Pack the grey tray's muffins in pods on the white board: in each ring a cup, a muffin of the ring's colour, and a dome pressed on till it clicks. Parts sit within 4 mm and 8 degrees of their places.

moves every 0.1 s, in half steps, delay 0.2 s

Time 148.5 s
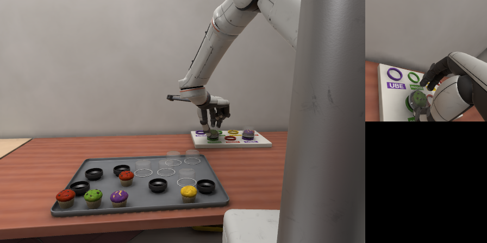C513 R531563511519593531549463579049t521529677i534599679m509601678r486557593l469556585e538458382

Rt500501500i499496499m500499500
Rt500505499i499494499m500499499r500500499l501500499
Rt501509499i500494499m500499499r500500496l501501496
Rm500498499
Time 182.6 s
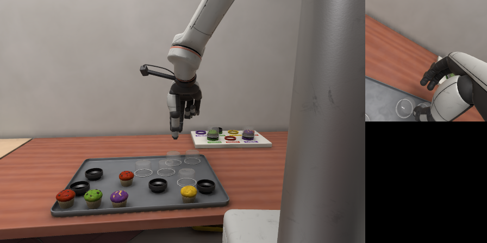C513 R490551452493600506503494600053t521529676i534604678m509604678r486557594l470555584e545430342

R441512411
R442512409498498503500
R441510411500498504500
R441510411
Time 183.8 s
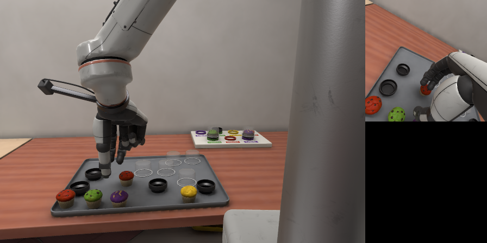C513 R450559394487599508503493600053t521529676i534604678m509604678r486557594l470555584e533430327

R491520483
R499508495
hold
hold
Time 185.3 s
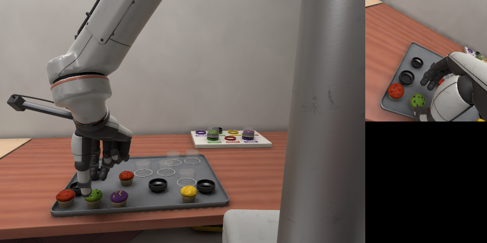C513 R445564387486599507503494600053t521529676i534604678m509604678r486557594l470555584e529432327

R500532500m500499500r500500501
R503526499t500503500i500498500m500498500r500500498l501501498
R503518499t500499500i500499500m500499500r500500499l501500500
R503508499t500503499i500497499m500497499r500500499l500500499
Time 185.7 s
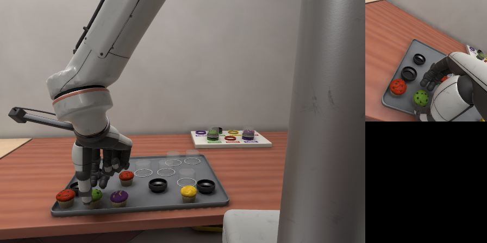C513 R445571387486599507503494600048t521532676i534601678m509601678r486557594l470555585e524434328

Rt500500501i500499500m500499500r500500502l500500502
Rt500502500i500499500m500499500r500500501l500500501
Rt500503500i500499500m500499500r500501496l501501497
Rt500501500i500498500m500498500r500500501l501500500
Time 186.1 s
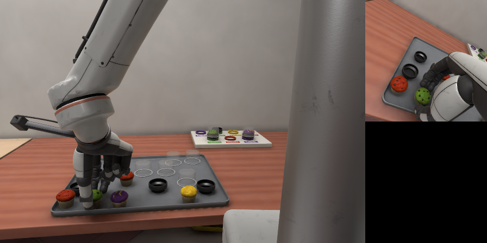C513 R445572387486599506503494600044t522534676i534599678m509599678r486557594l470556584e524434329

Rt500504500i500495500m500495500r500500501
hold
Ri500495500m500495500l500500501
Rt500499500i499500500m500495500
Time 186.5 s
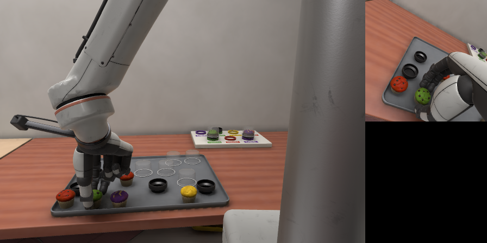C513 R445572387486599506503494600037t522536676i534595678m509595678r486557594l470556584e524435329

Ri500501500m500495500
Rt500503500i500498500m500500499r500500499l500500499
Rt500506499i500496499m500500499r500500496l500500497
R500496500t500505499i500497499m500501499l501500496
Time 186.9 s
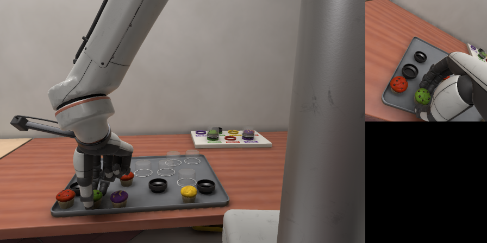C513 R445573387486599507503494600036t522536677i534594678m509593678r486557593l470556584e523435329

R500484500m500499500r500500496l501501496
R503466502m500498500r500501496l501501497
R511444513500502500500i499497500
R521430531t500503500r500501497l500501498
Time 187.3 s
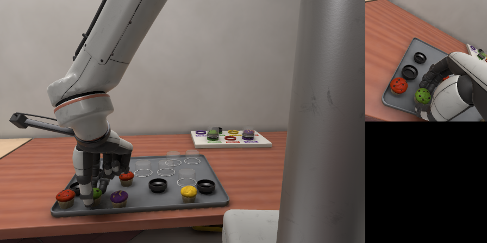C513 R445569387486599507503494600035t522537676i534594678m509593678r486557589l470556580e526433328

R537440555500502500500t500504500
R552460576500504500500
R560478587500506500500t500505499i500497499m500498499r499501498l500500499
R559488589500506500500t500505499i500496499m500497499
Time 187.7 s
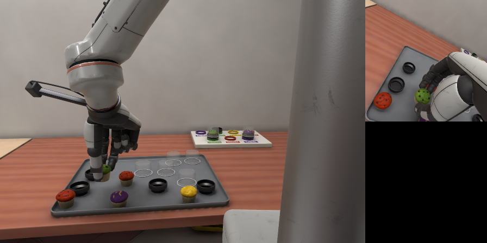C513 R452557398486599507505494600034t521538677i533593678m509592678r486558586l470557578e536429328

R559492589l500500499
R559494589503504499500t501505499l501500499
R559494589503506499500
R559496589503506499500
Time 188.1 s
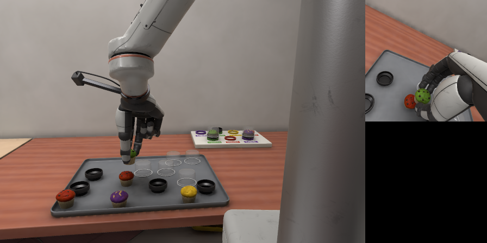C513 R465555418486599507508495600032t521538676i534592678m509591677r486559585l469558577e540429333

R559496589503506499500
R560494590502506501500
R559494589502506501500
R559494589503506499500
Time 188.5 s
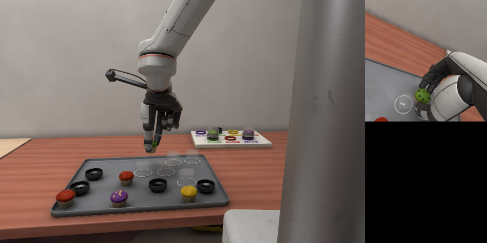C513 R478554439487599507512495599031t522539676i534592678m509591677r486559584l469558576e542430340

R560494590503506499500
R560494590503506499500
R559494589503506499500
R559494589503506499500
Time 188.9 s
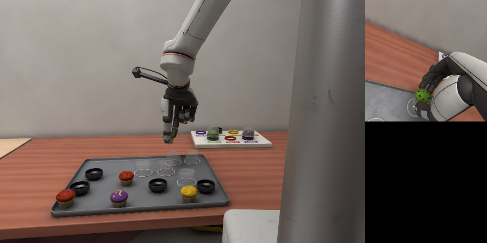C513 R490553459487599507515495599031t522539676i534592678m509591677r486559584l469558576e543433348

R559494589503506499500
R559494589503506499500
R559494589502506501500
R559494589502506501500
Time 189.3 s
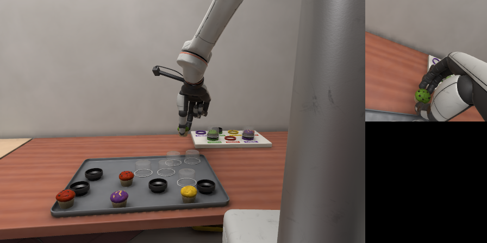C513 R503553479487599508519494598030t522539676i534591678m509591677r486559584l469558576e544437359

R559494592503506499500
R559494589503506499500
R559494589503506499500
R559494589503506499500
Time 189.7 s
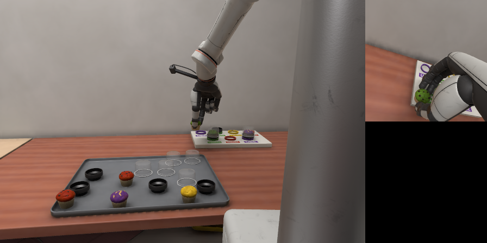C513 R516552499488599508523495597030t522540676i534591678m509591677r486559584l469558576e547445371

R559494592503506499500
R559496589
R559500589504506500500
R557506588504506500500
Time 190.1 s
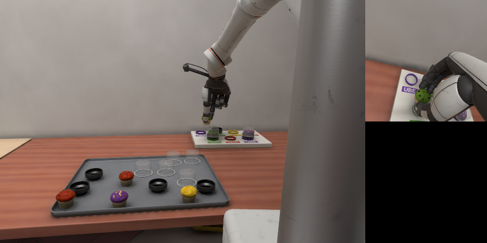C513 R529551519488599508526495596030t522540676i534591678m509591677r486559584l469558576e550456383

R552520580503506499500
R545532569
R527538544
R513532522
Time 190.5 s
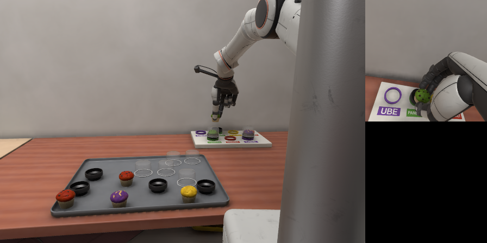C513 R540555536489599509529495595030t522540676i534591678m509591677r486559584l469558576e554475396

R501518505
hold
hold
hold
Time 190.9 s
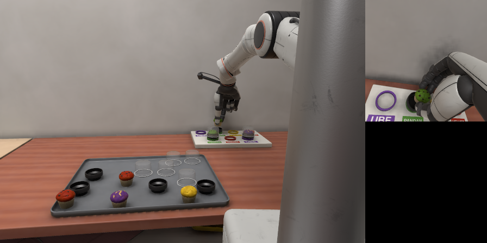C513 R542559539489599510530494595030t522540676i534591678m509591677r486559584l469558576e554480398

R501498498
hold
hold
R500496496
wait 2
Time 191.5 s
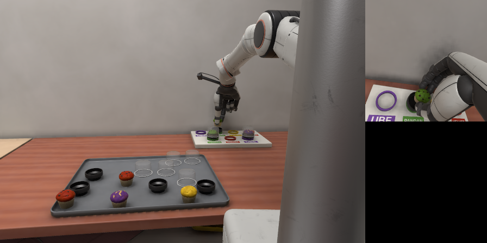C513 R542559539489599510530494595030t522540676i534591678m509591677r486559584l469558576e554480398

hold
R501508498
R501518498
R500522496
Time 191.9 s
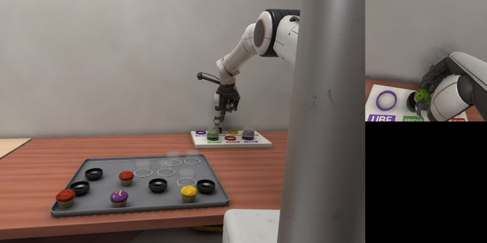C513 R541561539489599510530494595030t522540676i534591678m509591677r486559584l469558576e554480398

R500520496
R501516498
R501512498
R501504498
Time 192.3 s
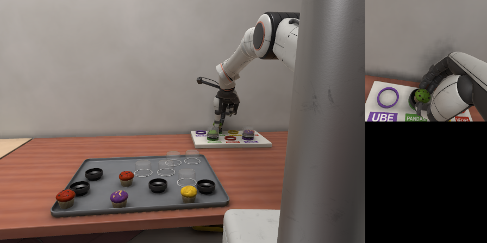C513 R541565539489599510530494595030t522540676i534591678m509591677r486559584l469558576e554481399

hold
hold
R502500497t500502500i500499500m500499500
Rt501500500i500499500m500500501l500500501
Rt500499500i500501500m500501500l500500501
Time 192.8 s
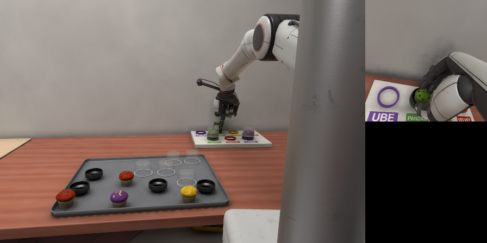C513 R541566539489599510530493595030t522540676i534591678m509590677r486559584l469558576e554482399

Rt500498500i500502500m500502500l501500500
Rt500498500i500503500m500503500l501500499
Rt500497500i500503500m500504500
R501498498t500490500i500510500m500513501r500500503l500499502
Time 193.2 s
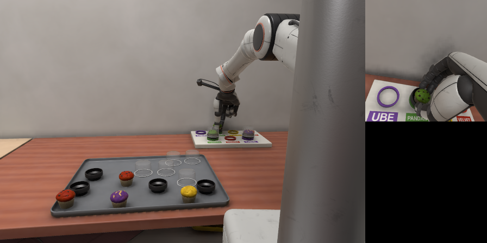C513 R541566539489599510530493595033t522538676i534593678m509592677r486559585l469558577e554482399

Rm500515501r500497505
hold
Rt500499500i500503500m500503500r500498504l501500502
Rm500498500r500500503l501500502
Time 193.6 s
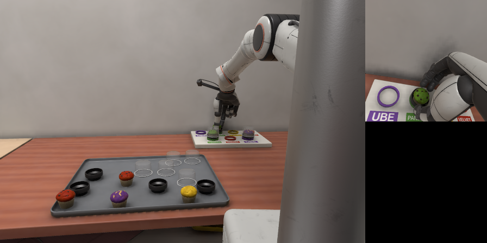C513 R541566539489599510530494595053t522529676i534602678m509605678r486557588l469557579e554482399

Rr500500503l501500502
R501488498r500501502l500500502
R501472498r500501502l500500502
R498452487l500500502
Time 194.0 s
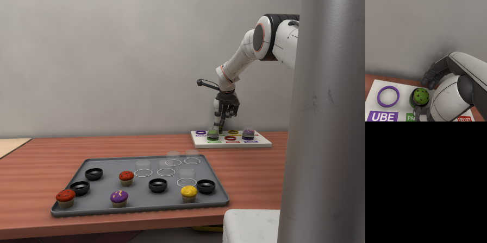C513 R541565539489599510530494595054t522529676i534604678m509605678r486556592l469556581e554482399

R492434470l501500502
R483436448
R476458423l501499501
R474482407l501499501
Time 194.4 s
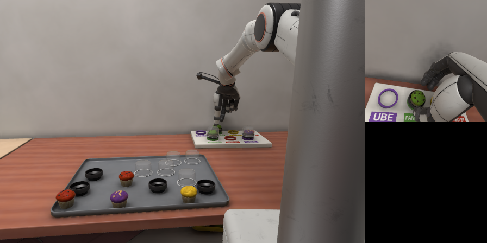C513 R540555535489599511530493595054t522529676i534604678m509604678r486557593l469556583e554469393

R469494400497498501500
R468502394
R467508392498498499500
R467508392498498499500
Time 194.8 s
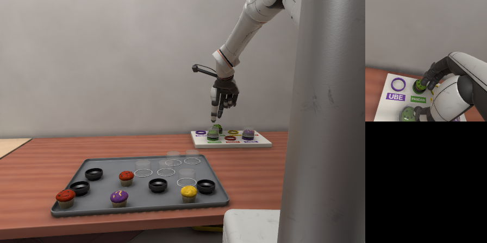C513 R534551515488599511529493595054t522529676i534604678m509604678r486557594l470556584e552450378

R465508391
R467508392496498500500
R467510392496496500500
R467510392
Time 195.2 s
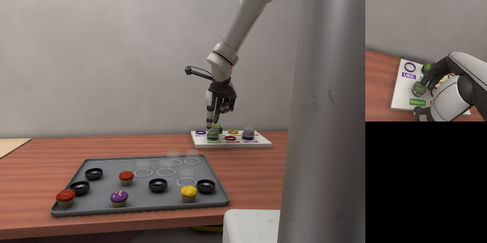C513 R526552492488599512528492596054t522529676i534604678m509604678r486557594l470556584e550439363

R466510393497498501500
R467510392
R467510392497498501500
R467510392
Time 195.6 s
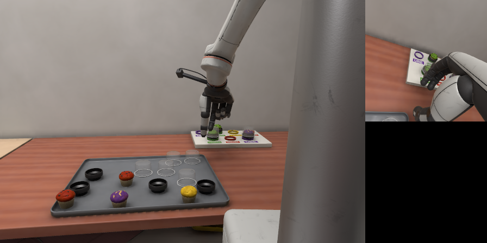C513 R519554469488599511527492596054t522529676i534604678m509604678r486557594l470556584e550432349

R466510393496498500500
R466512393496496500500
R469512393
R470514395
